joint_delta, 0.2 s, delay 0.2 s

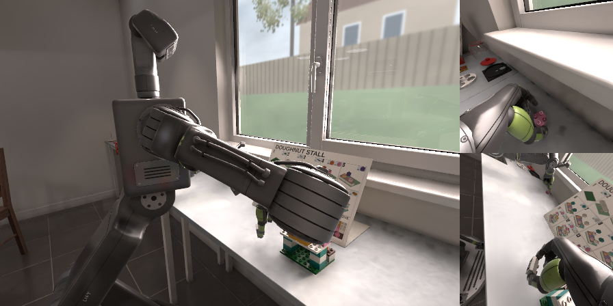R joints 63 61 -95 128 61 -39 9, 318 -122 812, -8 3 -100, 44 90 -1, 14, tips 15 27 124, 16 68 125, 7 44 67, -10 40 60, -21 40 54. L joints 11 27 8 93 -5 -72 86, 522 495 802, 50 -6 -87, -13 -99 0, 30, tips 15 -16 124, 15 -78 126, 6 -44 74, -10 -40 66, -21 -39 60. Torso joints 407. Base. Camera -19 -738 1234, 35 91 -22, 93 -37 -3

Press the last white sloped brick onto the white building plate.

R432423538564158330711486t502520494i502480494m500500497r500501497l500500499 L500500500500500500500501t500500500i500500500m500500499r500500499l500500500 B500500500
